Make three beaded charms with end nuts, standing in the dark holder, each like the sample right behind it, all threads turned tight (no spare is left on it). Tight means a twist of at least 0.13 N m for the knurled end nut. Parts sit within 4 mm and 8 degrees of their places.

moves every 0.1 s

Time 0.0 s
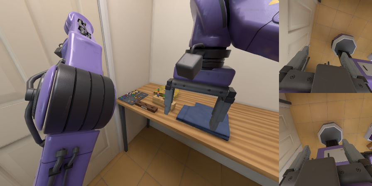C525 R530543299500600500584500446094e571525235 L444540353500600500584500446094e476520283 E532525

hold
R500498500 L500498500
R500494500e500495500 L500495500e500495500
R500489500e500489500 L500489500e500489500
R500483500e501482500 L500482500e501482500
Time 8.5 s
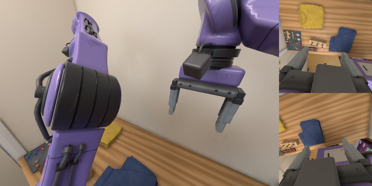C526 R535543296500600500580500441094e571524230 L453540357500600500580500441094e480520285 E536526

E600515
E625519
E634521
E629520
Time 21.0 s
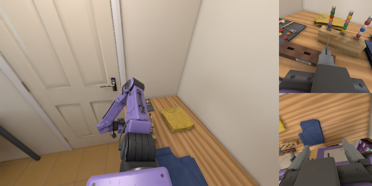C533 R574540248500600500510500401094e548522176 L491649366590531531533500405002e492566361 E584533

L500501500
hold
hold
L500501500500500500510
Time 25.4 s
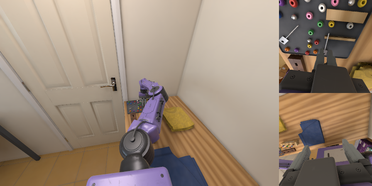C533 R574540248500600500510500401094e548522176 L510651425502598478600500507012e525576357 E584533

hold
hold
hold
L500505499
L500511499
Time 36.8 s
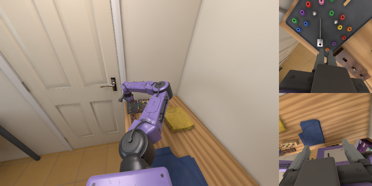C533 R574540248500600500510500401094e548522176 L477647416505600504570499428012e529568354 E584533

L505508521485492515500
L506508521485492514500
L506507518486493513500
L505506516488494511500
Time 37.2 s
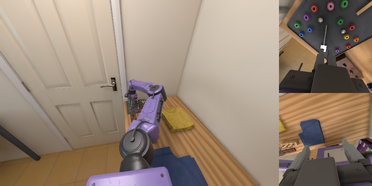C533 R574540248500600500510500401094e548522176 L479650423488598485576499435012e522575358 E584533

L504504512491496508500
L503503508494497505500
L502501504
L501500502
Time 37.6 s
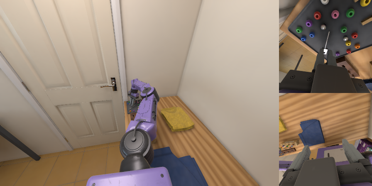C533 R574540248500600500510500401094e548522176 L481652426481595475579500439012e514580361 E584533

hold
hold
hold
L499506500
L499512500
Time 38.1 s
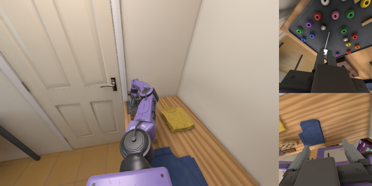C533 R574540248500600500510500401094e548522176 L481652426481595476579500439012e514581361 E584533

L499517499
L500518500500501500500
L500515500
L500510500
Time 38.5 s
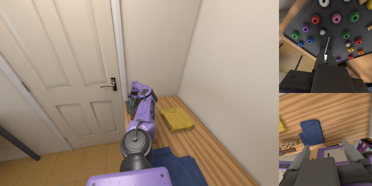C533 R574540248500600500510500401094e548522176 L480658426481595475579500438012e512583361 E584533

L500505500
hold
hold
hold
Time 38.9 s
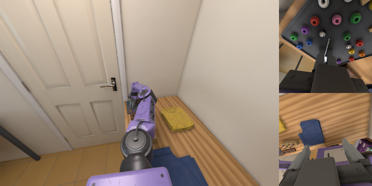C533 R574540248500600500510500401094e548522176 L480659426481595476579500438012e511584362 E584533

L500501500500500500488
hold
hold
hold
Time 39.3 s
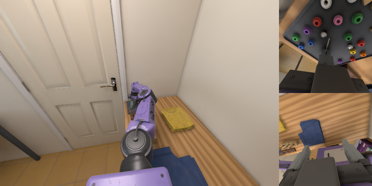C533 R574540248500600500510500401094e548522176 L480659427481595476578500438002e511584362 E584533

hold
hold
L500494499
L500486499
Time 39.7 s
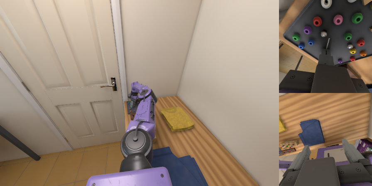C533 R574540248500600500510500401094e548522176 L480658426481595476579500438002e512584362 E584533

L500475497504504498500e525484494
L500469495509507496500
L500469492513511494500
L500473491516513492500
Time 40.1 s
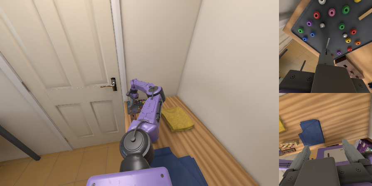C533 R574540248500600500510500401094e548522176 L480649425485598488573503431002e522577358 E584533

L499479490516514491500
L499483490516514491500
L499485489516514490500
L500485488516513489500
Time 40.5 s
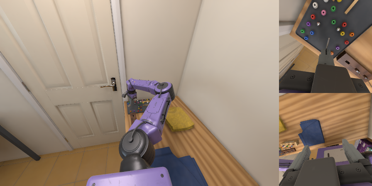C533 R574540248500600500510500401094e548522176 L480643421497599509561510421002e532568352 E584533

L501485487515513488500e505478491
L502486487514513487500e500479493
L502487487514514486500e494479496
L502488487513513485500e488478498
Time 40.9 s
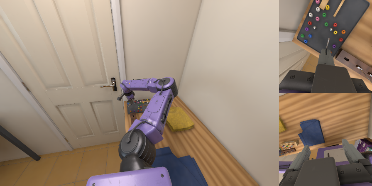C533 R574540248500600500510500401094e548522176 L481638417515595526549515414002e533560350 E584533

L502488486513513484500e483479500
L503490485512513484500
L503491484512512483500
L503493483511512482500
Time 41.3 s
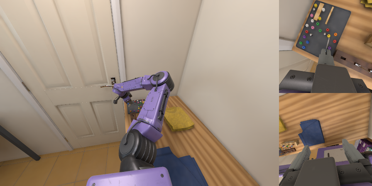C533 R574540248500600500510500401094e548521176 L482634411538586535540520410002e526553350 E584533

L503496482510512481500
L503499481509512481500
L503502480508511480500
L504505479506511480500
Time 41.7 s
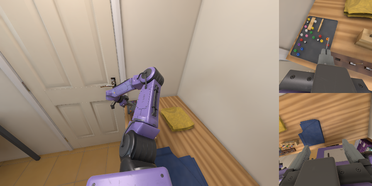C533 R574540248500600500510500401094e548521176 L483634405561570537532521407002e514549353 E584533

L504508479505511480500
L504510479504511479500
L503511480503511479500e464524514
L503512482502511479500e469532514
